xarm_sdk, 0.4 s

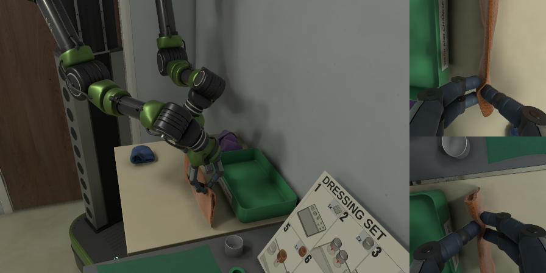R 667 -54 961, 5 10 -99, -45 -89 -11, 0, tips 0 -5 144, 12 11 146, -12 12 145. L 510 27 963, 4 10 -99, -45 -89 -11, 0, tips 0 12 144, 12 -5 146, -12 -4 145. Base. Camera 1216 -578 1564, -63 59 -50, 67 74 2
right.set_servo_cartesian([667.1, -54.1, 960.6, -173.9, 0.2, -26.8])
right.set_gripper_position(0)
right.move_thumb(0.0, -4.6, 143.6)
right.move_index(11.5, 11.5, 145.6)
right.move_middle(-11.5, 11.9, 144.9)
left.set_servo_cartesian([509.9, 27.2, 962.5, -173.9, 0.3, -26.8])
left.set_gripper_position(0)
left.move_thumb(0.0, 11.6, 144.1)
left.move_index(11.5, -4.8, 145.6)
left.move_middle(-11.5, -3.6, 145.3)
base.move(0.0, 0.0, 0.0)

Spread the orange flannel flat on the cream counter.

right.set_servo_cartesian([668.2, -54.7, 961.2, -173.9, 0.1, -26.9])
right.move_thumb(0.0, 15.2, 131.9)
right.move_index(11.5, -6.7, 137.9)
right.move_middle(-11.5, -2.9, 138.5)
left.set_servo_cartesian([508.9, 26.9, 961.1, -174.0, 0.4, -26.9])
left.move_thumb(0.0, -9.7, 133.1)
left.move_index(11.5, 12.2, 137.0)
left.move_middle(-11.5, 12.5, 137.0)
base.move(-0.1, 0.0, 0.0)
